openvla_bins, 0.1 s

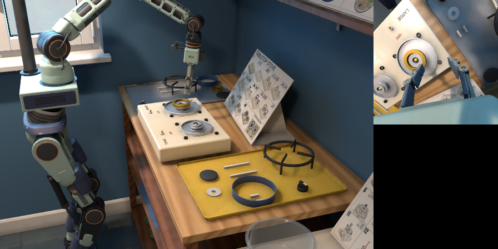R 8 -164 1903, -10 89 44, 10 -43 90, 75. Base. Camera 1667, -1 -90 -44

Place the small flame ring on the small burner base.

135 124 143 131 144 142 138 128 128 128
